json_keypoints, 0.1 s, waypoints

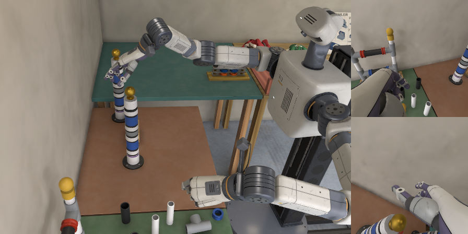R 735 -77 423, 1 0 -100, 97 -23 1, 36, tips 74 73 96, 23 133 107, 3 114 126, -15 87 121, -31 58 100. L 575 372 331, -5 -58 -81, -100 9 -1, 43, tips 15 -7 124, 15 -87 125, 6 -43 74, -10 -40 66, -21 -39 59. Camera 783 916 1015, -18 -78 -61, -98 19 5
{"right": {"points": [734.0, -76.5, 542.8, 708.0, -70.0, 422.6, 762.1, -83.0, 423.0], "thumb": [74.2, 72.9, 96.1], "index": [22.6, 132.8, 107.2], "middle": [3.1, 114.2, 125.7], "ring": [-15.5, 86.9, 121.5], "little": [-30.8, 58.4, 100.2]}, "left": {"points": [580.2, 441.4, 429.0, 543.3, 374.7, 331.0, 606.2, 369.2, 331.4], "thumb": [15.0, -6.9, 124.3], "index": [14.5, -86.6, 125.4], "middle": [6.1, -43.4, 74.2], "ring": [-10.2, -40.1, 65.8], "little": [-21.1, -39.0, 59.3]}}

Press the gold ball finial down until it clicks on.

{"right": {"points": [734.2, -76.9, 542.5, 712.5, -71.6, 422.4, 757.3, -82.3, 422.7], "thumb": [58.7, 102.6, 74.9], "index": [26.9, 141.3, 99.1], "middle": [4.3, 149.3, 106.8], "ring": [-17.4, 139.0, 103.2], "little": [-41.9, 118.4, 89.4]}, "left": {"points": [579.6, 442.0, 428.2, 543.1, 375.1, 330.3, 606.0, 369.9, 330.8], "thumb": [14.9, -7.0, 124.3], "middle": [6.1, -43.4, 74.3], "ring": [-10.2, -39.9, 64.9], "little": [-21.2, -39.5, 58.8]}}
